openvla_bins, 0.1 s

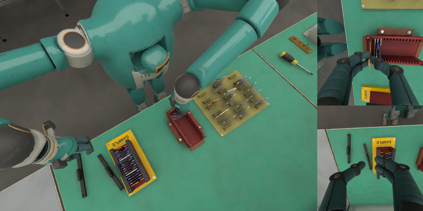R -253 153 460, 3 36 93, 85 -50 17, 21, tips 0 -20 145, 12 18 147, -12 18 147. L 84 9 640, 0 28 96, 50 83 -25, 0, tips 0 6 145, 12 -7 146, -12 -7 146. Base. Camera 713, -3 -36 -93

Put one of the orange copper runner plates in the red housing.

128 128 128 128 128 128 44 128 128 128 128 128 128 128 128 128 129 129 130 126 126 129 0 128 128 128 128 128 128 128 128 128 128 128 128
